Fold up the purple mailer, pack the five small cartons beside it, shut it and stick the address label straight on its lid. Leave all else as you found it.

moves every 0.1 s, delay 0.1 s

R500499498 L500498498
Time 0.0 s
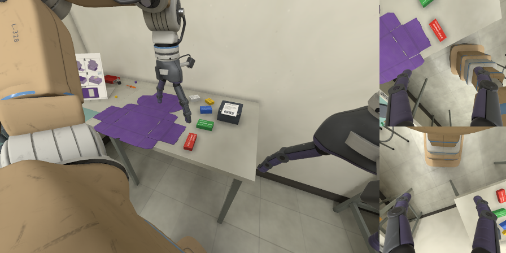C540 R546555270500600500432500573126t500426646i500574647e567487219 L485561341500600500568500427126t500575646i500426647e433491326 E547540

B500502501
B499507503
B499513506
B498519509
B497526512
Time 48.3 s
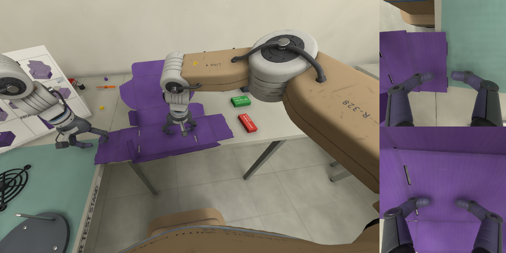C550 R489618337496599515403499477045t500469630i500530630e538531305 L411616318514599503403514478030t500523630i500477631e381527270 E491550

hold
hold
Rt500496503 Lt500501501
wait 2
L505500500
L510500501
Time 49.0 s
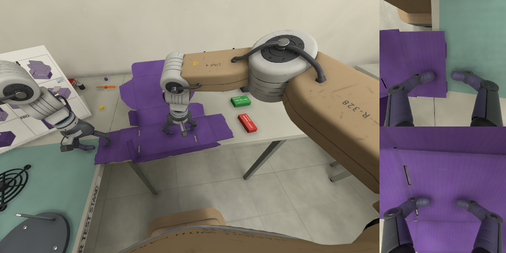C550 R489618337496599515403499477045t500469630i500530630e538531305 L411618318513599503403514478030t500523630i500477631e381528271 E491550

L513500502
Rt500497504 L512499502
L508495501501500497500t500500502
L507490501501500493500t500498501
Rt500497503 L507484501502500489500t500496500
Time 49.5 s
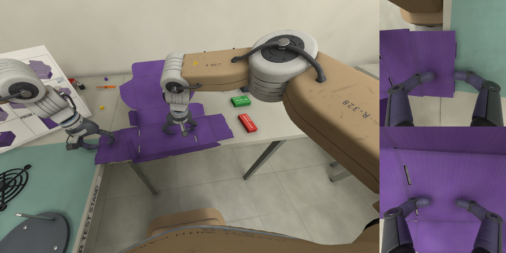C550 R489618337496599515403499477045t500469630i500530630e538531305 L415617319517598504404518478035t500529633i500477631e381528271 E491550

L508480501504500485500t500493498
L510478502504500482500t500491497
Ri500513506 L513477503504500481500t500488495
L517478503505501481500t500486495
L520481504505501480500t500485495
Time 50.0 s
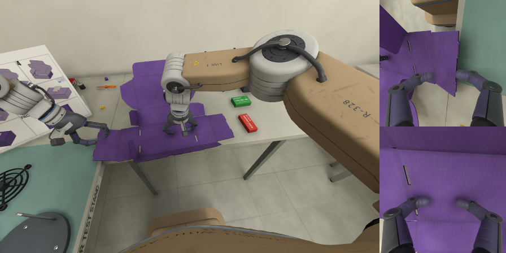C550 R489618337496599515403499477045t500469630i500530630e539531306 L420606320545589511414546480029t500523630i500477631e373529262 E491550

L515484503505500480500t500499499
L512487502505500482500t500504501e490510487
L510501501503500490500
L510513500500500497500
Rt500498503 L515512501499500501500
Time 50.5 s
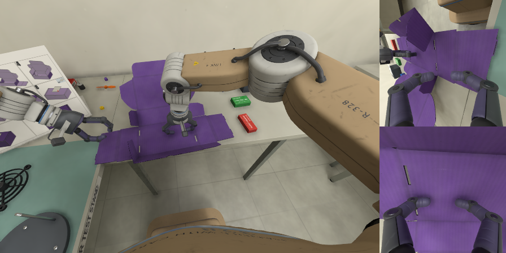C550 R489618337496599515403499477045t500469630i500530630e538531306 L427604322564575515427566483030t500523630i500477631e369535258 E491550

L520504502500500503500
L522494503500499505500
L524487503498499508500
L525483504498500510500
L528482505498500511500
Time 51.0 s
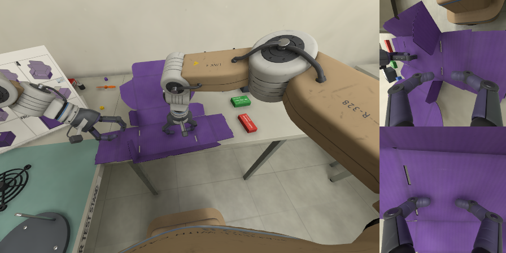C550 R489618337496599515403499477045t500469630i500530630e538531306 L438602324555582513420557481030t500523630i500477631e375531265 E491550

L530483505497500511500
L529484504498500509500
L527484504499500505500e526483517
Ri500512506 L526484505
L522487504500500499500
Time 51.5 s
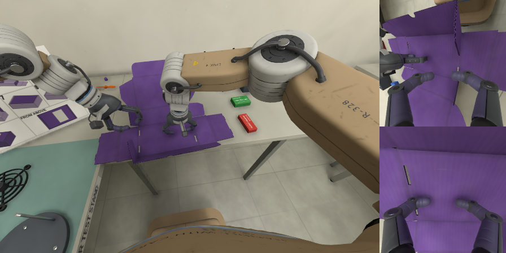C550 R489618337496599515403499477045t500469630i500530630e538531305 L452593326544589511413545479030t500523630i500477631e388522276 E491550

L520490504501500496500
L518497504502500494500
Rt500499503 L515499503502500494500
L500484499501500496500
L483466495
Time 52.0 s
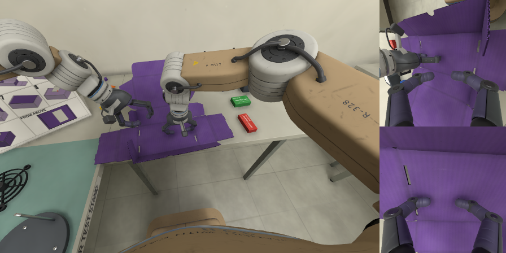C550 R489618337496599515403499477045t500469630i500531630e538531305 L459589328551585512417552480030t500523630i500477631e389523276 E491550

L469461491
L465467490
L477481494
L492493498
hold
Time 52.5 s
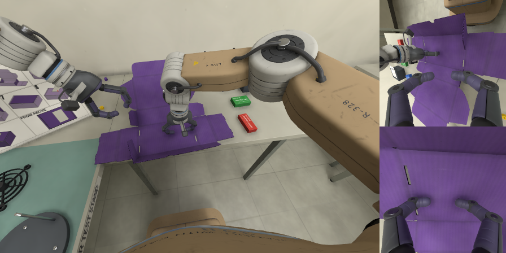C550 R489618337496599515403499477045t500469630i500531630e538531306 L447576325552585513418553480030t500523630i500477631e382517269 E491550

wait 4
L500499499
Ri500511506
hold
hold
L483507495499500504500
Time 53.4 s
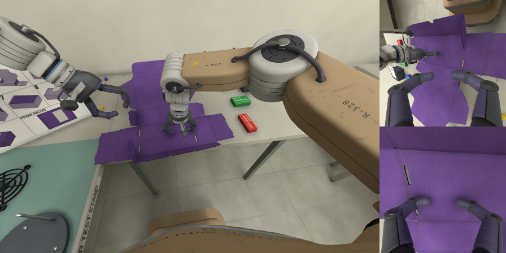C550 R489618337496599515403499477045t500469630i500531630e538531305 L447576325551585512417553480030t500523630i500477631e382517269 E491550

L465515491498501508500e493496491
L457518490498501510500
L457518490498500510500
L458520490498500511500
Rt500499502 L461522491497500511500
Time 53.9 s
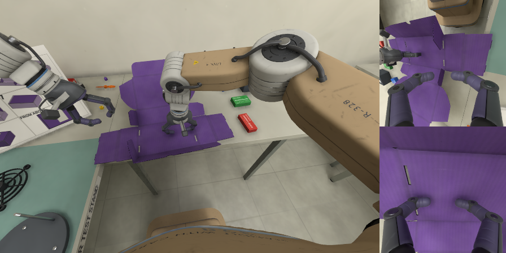C550 R489618337496599515403499477045t500469630i500531631e538531305 L427584321539592509411540479030t500523630i500477631e378516264 E491550

L470530494497500511500
L478539496497500511500
L484543499498500510500
L488544499498500510500e507514513
L492537498499500508500
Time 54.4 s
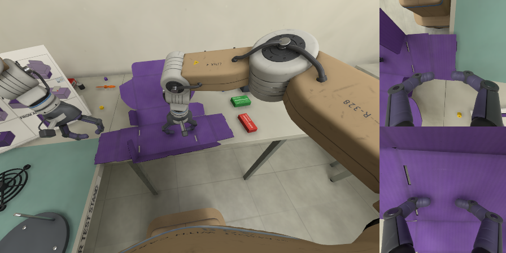C550 R489618337496599515403499477045t500469630i500530630e538531305 L413605318521598504405522478030t500523630i500477631e379522268 E491550

L496529498499500506500
Rt500500502 L499521499500500504500
L500515499
L501507499
hold
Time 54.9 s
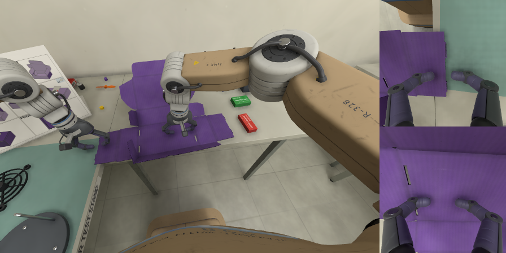C550 R489618337496599515403499477045t500469630i500530630e538531305 L411618318514599503403514478030t500523630i500477631e381528270 E491550

hold
L505499501t500501501
L509499502
Ri500510505 L512499502
Rt500501502 L512498502500500499500
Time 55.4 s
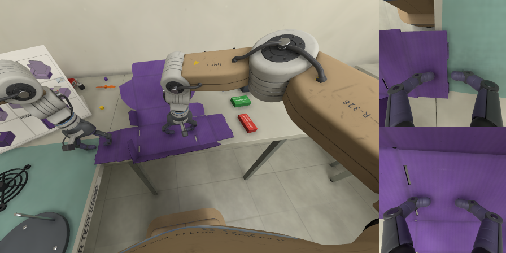C550 R489618337495599515403499477045t500469630i500530630e538531306 L413618319513599503403514478030t500524630i500477631e382528272 E491550

L509494501501500497500
L506490500502500493500
Ri500510506 L506484500503500489500
L507479501503500485500t500494499
L510477502504500482500t500492498
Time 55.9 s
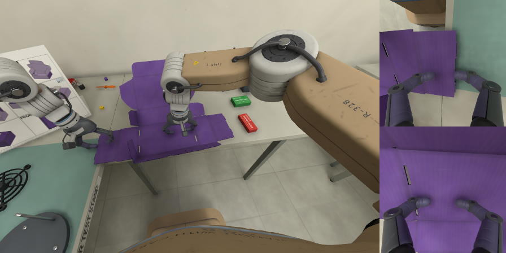C550 R489618337496599515403499477045t500469630i500530630e539531305 L416614319524597506406525478037t500530632i500477631e377528267 E491550

L513478502504500481500t500489497
L516479503505501481500t500487496
L519481504505501480500t500486496
L521484504505501480500t500487497
L518491504504500481500e491512490
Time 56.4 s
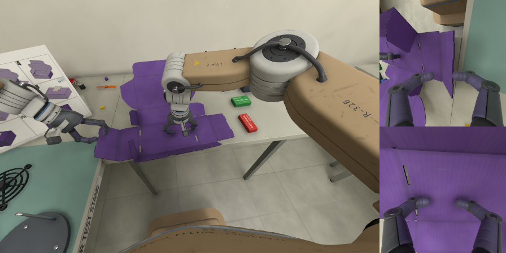C550 R490618337496599515403499477044t500470630i500530630e539531306 L422602321554583512419555481026t500519626i500477631e370531259 E491550

Rt500501502i500511506 L513503502t500499502
L510514500501500497500t500502503
L516513501t500505505
L521503502500500502500t500504503
L523494503499500505500t500504503
